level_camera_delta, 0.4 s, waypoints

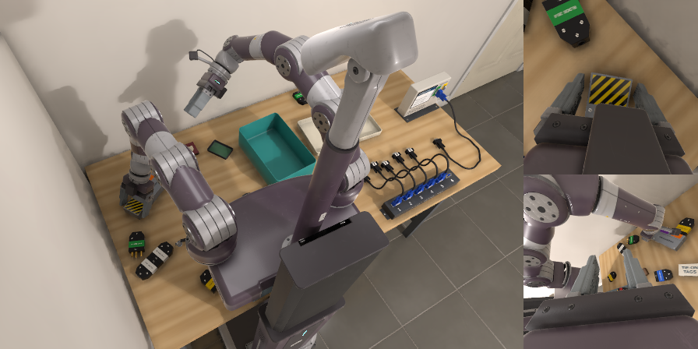R -147 854 769, -55 48 -68, -34 62 71, 42. L -363 1213 633, -23 87 -43, -89 -1 46, 84. Base. Camera 2044, 6 84 54, 100 -7 0

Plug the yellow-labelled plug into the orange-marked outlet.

R500500500 L501493500500500500500 B501501500
